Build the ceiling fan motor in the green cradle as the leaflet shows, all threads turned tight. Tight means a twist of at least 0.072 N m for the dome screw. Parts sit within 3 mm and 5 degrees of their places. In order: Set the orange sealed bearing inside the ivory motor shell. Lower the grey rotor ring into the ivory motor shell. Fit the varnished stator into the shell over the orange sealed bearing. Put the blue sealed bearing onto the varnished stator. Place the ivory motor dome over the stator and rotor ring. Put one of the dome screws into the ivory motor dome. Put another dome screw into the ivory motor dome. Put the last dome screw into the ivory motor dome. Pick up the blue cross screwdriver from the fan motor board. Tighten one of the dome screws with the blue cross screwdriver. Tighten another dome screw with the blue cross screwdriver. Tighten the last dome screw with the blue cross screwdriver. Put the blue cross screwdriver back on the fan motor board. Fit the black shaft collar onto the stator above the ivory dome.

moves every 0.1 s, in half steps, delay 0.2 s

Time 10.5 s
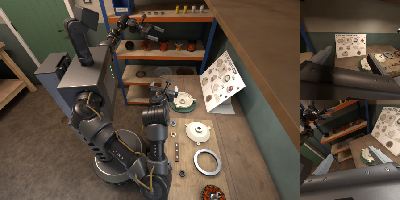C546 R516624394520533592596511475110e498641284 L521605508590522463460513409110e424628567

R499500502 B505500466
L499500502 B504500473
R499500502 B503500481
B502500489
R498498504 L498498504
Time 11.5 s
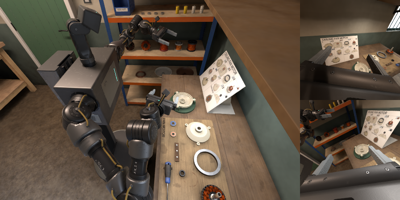C546 R516624381532533589592511463110e484641274 L536605493585522452449513415110e447628563

hold
R499500502
R498506510498500504500
R496514520499502508497
R493526541497504516500
R488542558493506525476
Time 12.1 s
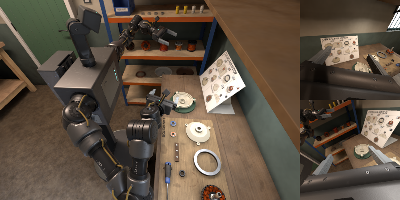C546 R516625382532534589592512463110e486641276 L536605493585522452449513415110e447628563

R483558575490508533500e561474561
R475574583487512536470e564458569
R470588579482518536500e565438572
R469598567477522533485e565424581
R474608545473528527500e560420587
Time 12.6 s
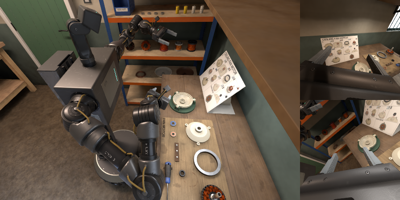C546 R512639399528548583583532454064e501634292 L536605493585522452449513415110e447628563

R480614520471534522500e551414592
R494612489468538512500e543404593
R509604458469542502500e535392600
R528584430471544492500e520374600
R542562414476542485500e505360609
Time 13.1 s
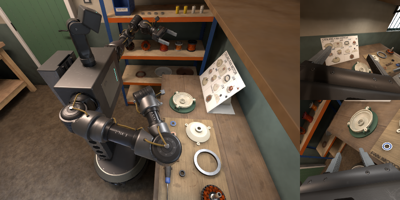C546 R508667406537572559559531425056e514611315 L536605493585522452449513415110e447628563

R545536413481534483500e483338615
R540514419485526485500e462336623
R537504420487522485500e451364627
R535502419487518484500e459416609
R537504416489516484500e482472556
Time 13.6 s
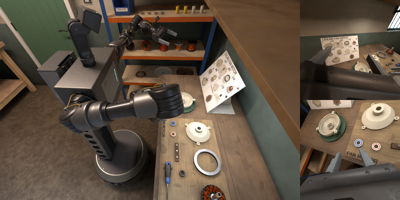C546 R517679385561573532535511407056e509575344 L536605493585522452449513415110e447628563

R530518430491512490500e514530504
R522536449494508493500e532562472
R518548473e535582459
R517552490496502498500e532588436
R515544500e524580430
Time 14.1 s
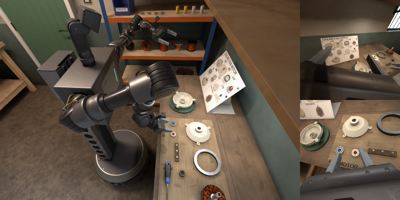C546 R525683369571568520526501403056e511581344 L536605493585522452449513415110e447628563

R511534500e514564438
R507520499e507544455
R503512499e503530469
Re501516483
hold
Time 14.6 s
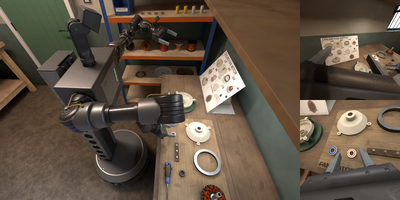C546 R528692369571568519525500403056e515596331 L536605493585522452449513415110e447628563

hold
hold
R506510501e498534455
R514520502e492566414
R519530502
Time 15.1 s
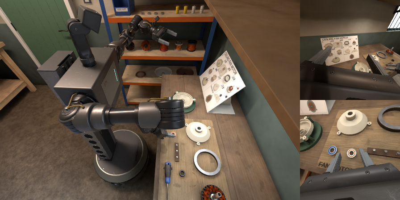C546 R528693369571568519526500403056e515599327 L536605493585522452449513415110e447628563

R519532502
R514526502
R506516501
R501506503
hold
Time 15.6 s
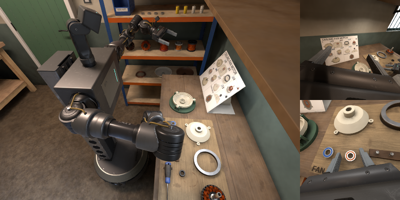C546 R532700369571568518525500403056e512615309 L536605493585522452449513415110e447628563

hold
R498500499500500500460
R498500499500500500460
R500500500500500500460
R500500500500500500460
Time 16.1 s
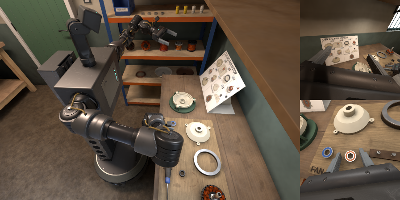C546 R532700369571568519525500403040e512615308 L536605493585522452449513415110e447628563

hold
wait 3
R500490504
R503478512
R514464539500498500500
R525456563500498500500
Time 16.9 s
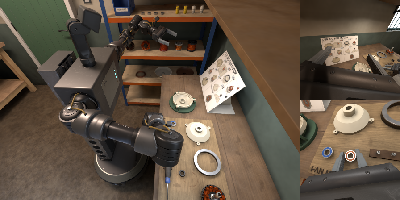C546 R532699370571568519526500403034e513612312 L536605493585522452449513415110e447628563

R534456587500496500500
R537462601500496500500
R538472608500494500500e506474586
R537478610500494500500
R539482611501494498500
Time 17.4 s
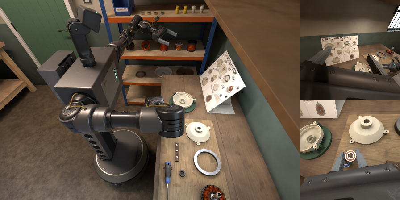C546 R540689390571568521528500404034e516601335 L536605493585522452449513415110e447628563

R538486613501494498500
R538492613500494500500
R539498611502494501500e495516572
R538508608503494499500e490520572
R534516598501494498500e490530572
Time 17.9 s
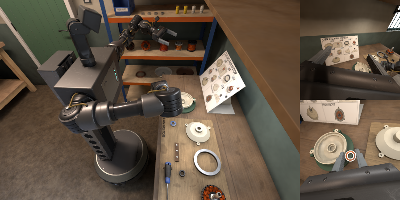C546 R550686419569568524533500406034e516603354 L536605493585522452449513415110e447628563

R525526572e492544549
R518532545e498554525
R509528519e499544506
R503518503e500522500
R501508498
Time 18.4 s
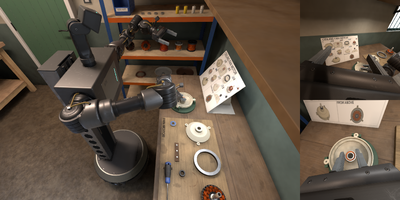C546 R557692439569568526536500407034e514613366 L536605493585522452449513415110e447628563

hold
hold
R498500499
hold
hold
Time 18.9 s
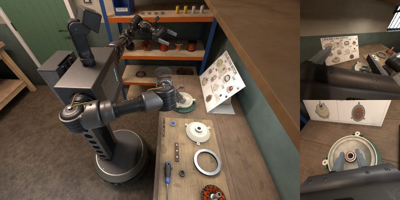C546 R557693439569567526536500407034e514614366 L536605493585522452449513415110e447628563

hold
R500502500
R500506500e503518493
R500508500e502524490
R503510499e504522491
R503508499e502514494
R500506500
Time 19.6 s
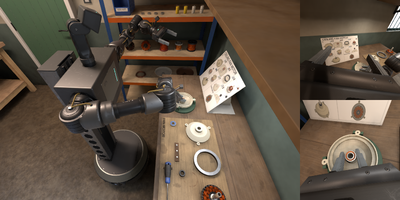C546 R557695439569568526536500407034e514618364 L536605493585522452449513415110e446628563

hold
hold
hold
R500500500500498500514
hold
hold
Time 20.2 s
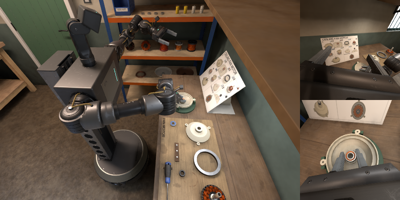C546 R557696439569567526536500407034e514619364 L536605493585522452449513415110e447628563

hold
hold
hold
R497486497
R496470489500502500513
R498452469500504500500
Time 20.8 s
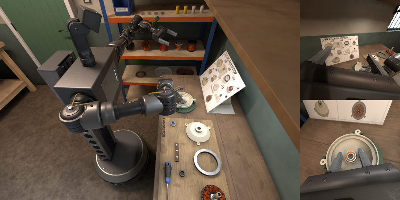C546 R557695439569567527537500407048e514618364 L536605493585522452449513415110e446628563

R501442444500506500522
R509446410502508501500
R515460386502512501500
R518474373499514502500e507470405
R519486371499516502500e498474403
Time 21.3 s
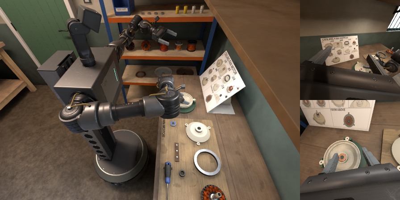C546 R558683421570567523531501405072e517610348 L536605493585522452449513415110e446628563

R519492371499516502500
R518498368499518502500
R519500366499520502500
R519504366500520500500
R520508369500518500500e476498405
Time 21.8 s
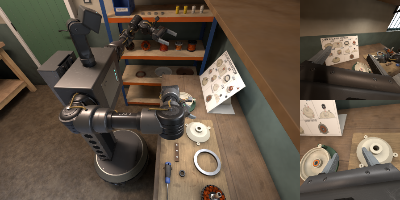C546 R563681388572568512516501401072e515606323 L536605493585522452449513415110e447628563

R519512371499518502500
R519512371499518502500
R517516370499518502500
R517518375500516500500
R518520379500514500500e454510421
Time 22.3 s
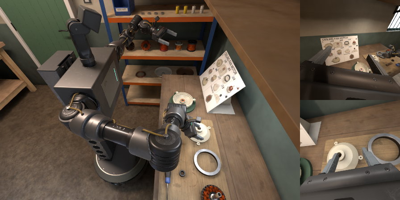C546 R568683354572569500500500400072e507607298 L536605493585522452449513415110e446628563

R515522395500510500500
R513518416500508500500
R507516438
R506514457500504500500
R504508476
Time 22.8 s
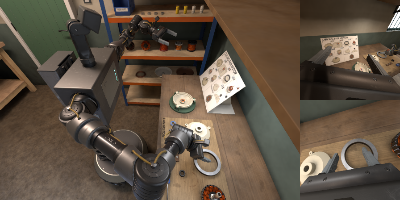C546 R571689329572569494491500400072e497611282 L536605493585522452449513415110e447628563

R503504488
hold
hold
R498500499
hold
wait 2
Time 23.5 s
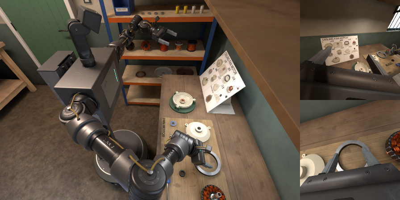C546 R572690326572569493490501400072e495612280 L536605493585522452449513415110e447628563

R502512501
R502524501
R503536499
R504540500
R504534500
R503522499498500499520
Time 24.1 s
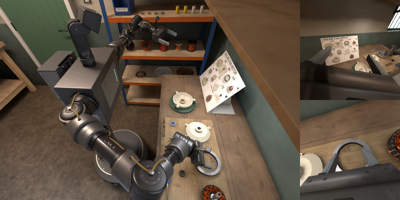C546 R573695326572569493490500401072e496616281 L536605493585522452449513415110e447628563

R500512500
R499506502
R500502500
hold
hold
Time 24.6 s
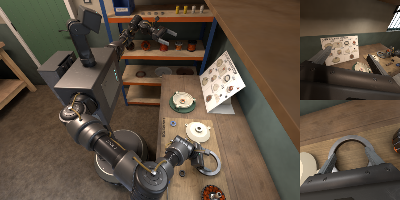C546 R573700326572569492490500401089e496618281 L536605493585522452449513415110e447628563

R500492504502500501500
R500478511502498501500
R496454533502496501500e510468513
R492434558501494498500e521454527
R487430584501492498500
R486438597500490500500
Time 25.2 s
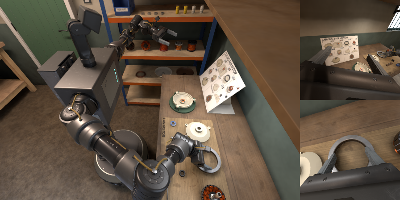C546 R572693332572570495493500400089e498613284 L536605493585522452449513415110e447628563

R487446606500488500500
R486454607501488498500
R484460613501486498500e538472578
R483464615501484498500e538470584
R483470615500484500500
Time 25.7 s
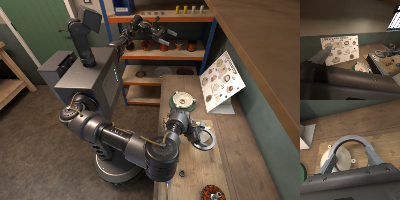C546 R569681358572570503503501400089e508605300 L536605493585522452449513415110e447628563

R483474615500484500500
R483478615501484498500
R480484616501484498500
R481488614501484498500
R480492616501484498500e512496588
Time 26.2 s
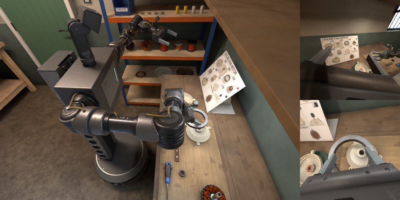C546 R565676388570570513517501401089e515602322 L536605493585522452449513415110e447628563

R480496616501486498500e509498595
R480502616500486500500e504506591
R481510614500486500500e501514592
R482516608501488498500
R483526599501490498500
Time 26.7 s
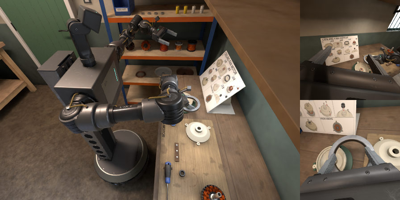C546 R560677418568570522530501404089e517603346 L536605493585522452449513415110e447628563

R484534587501492498500
R488538562501494498500
R490536537501496498500
R496526514
R497516501
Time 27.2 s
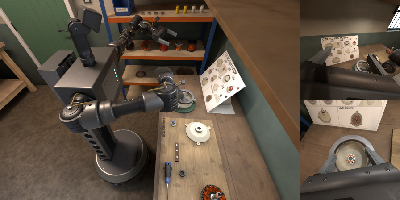C546 R557686439567569526536500407089e515612363 L536605493585522452449513415110e447628563

hold
hold
R498496499500500500500
hold
hold
hold
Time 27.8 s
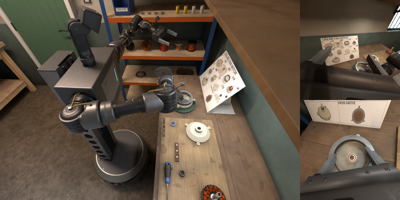C546 R557689439567570526536500407089e515614364 L536605493585522452449513415110e447628563

R499498497
R499502497
R499504497
R497506497
R498506499
R498506499
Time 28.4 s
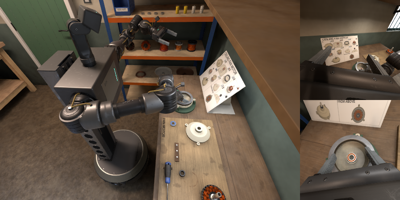C546 R557690439567570526536500407089e515615363 L536605493585522452449513415110e447628563

R498506499
R498506499
R498504499
hold
hold
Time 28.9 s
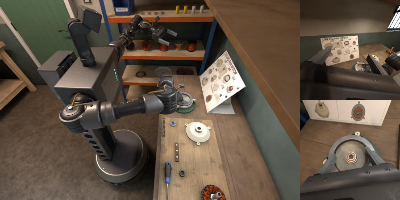C546 R557692439567569526536500407089e514616364 L536605493585522452449513415110e447628563

hold
hold
R499500497
R497500497
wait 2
R499500497502500501490
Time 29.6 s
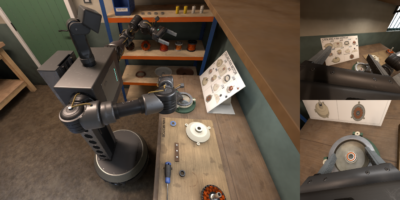C546 R557693439567569526536500407089e514616364 L536605493585522452449513415110e446628563

R499500497502500501490
R499500497502500501490
R498500499502500501491
hold
hold
hold
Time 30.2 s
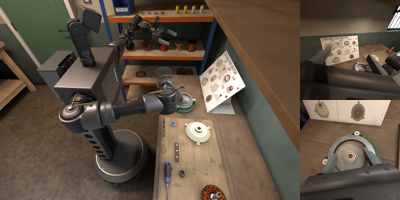C546 R557693438567569526536501407070e515616363 L536605493585522452449513415110e447628563

hold
hold
hold
R502498501
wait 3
R500488496
R499474487500502500485
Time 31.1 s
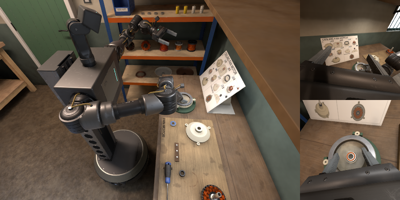C546 R557692438567569527536501407070e515616363 L536605493585522452449513415110e447628563

R501462457500504500500
R500456424500506500475
R504460391501512498500e511458420
R503470373499514497500
R503480364499518497500
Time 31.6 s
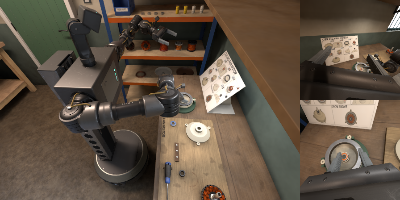C546 R557684424569569523532501405045e517609351 L536605493585522452449513415110e447628563

R503484364500520500500
R504486360500522500500
R504488360499522497500e487476409
R502490359499522497500
R502490359499524497500
